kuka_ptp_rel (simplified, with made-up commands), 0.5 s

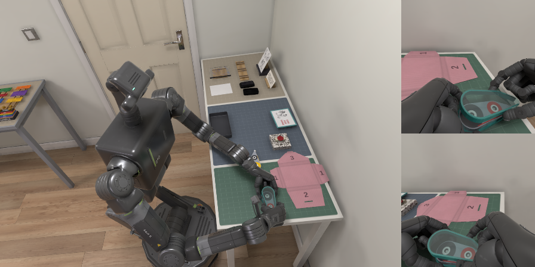R joints 36 16 -27 83 65 -62 18, 529 -11 45, -25 68 -69, 94 34 0, 19, tips 15 23 124, 15 73 125, 5 40 64, -10 32 70, -21 38 54. L joints 20 20 -34 107 12 -57 76, 511 43 14, 23 -65 -72, -94 -34 0, 31, tips 14 -15 124, 14 -77 125, 6 -45 62, -10 -42 56, -22 -42 51. Torso joints 311. Base. Camera 500 -544 1056, -27 62 -73, 95 29 -11

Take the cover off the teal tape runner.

R: PTP_REL {A1 -1.57, A2 2.55, A3 1.42, A4 4.29, A5 1.36, A6 -1.51, A7 1.40}
R: GRIP(6.3)
R: SET_thumb({thumb_x -3.1, thumb_y -21.0, thumb_z 12.6})
R: SET_index({index_x -5.2, index_y 26.2, index_z 14.8})
R: SET_middle({middle_x 1.0, middle_y 4.1, middle_z 7.0})
R: SET_ring({ring_x 0.1, ring_y 6.8, ring_z -6.7})
R: SET_little({little_x 0.0, little_y 1.9, little_z 2.0})
L: PTP_REL {A1 -0.11, A2 0.05, A3 0.02, A4 0.39, A5 -0.08, A6 -0.26, A7 0.07}
L: GRIP(17.4)
L: SET_thumb({thumb_x -4.6, thumb_y 42.6, thumb_z 14.2})
L: SET_index({index_x -7.8, index_y -40.9, index_z 15.7})
